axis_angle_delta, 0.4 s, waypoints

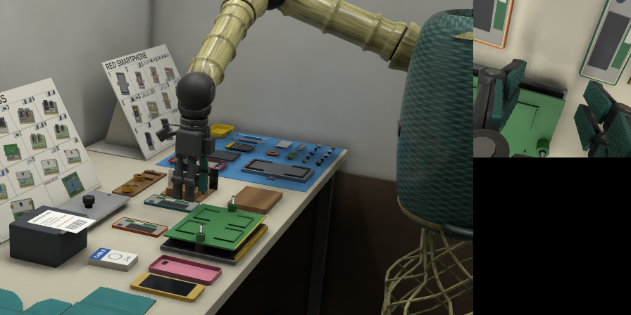R 668 168 877, 0 0 -100, -22 -98 0, 67. Base. Camera 373 1862 1494, 11 -95 -30, -99 -13 7

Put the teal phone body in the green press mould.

position: 2.4 -7.4 -2.8; rotation: -0.16 -0.07 -0.99 0.4
base: 0.0 0.0 0.0
